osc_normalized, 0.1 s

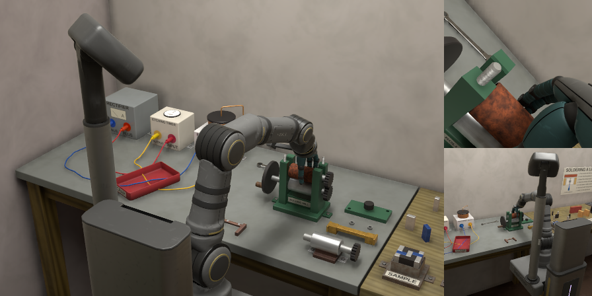R 532 -44 112, 0 0 -100, 100 0 0, 52, tips 12 7 105, 18 72 106, 4 71 105. Base. Camera -874 -621 961, 76 46 -45, 51 -86 -1

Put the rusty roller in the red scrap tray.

[0.000, 0.000, 0.000, 0.000, 0.000, 0.000, -0.09, 0.000, 0.000, 0.000, 0.000, -0.006, 0.000, 0.000, -0.008, 0.000, 0.000, 0.000, 0.000]
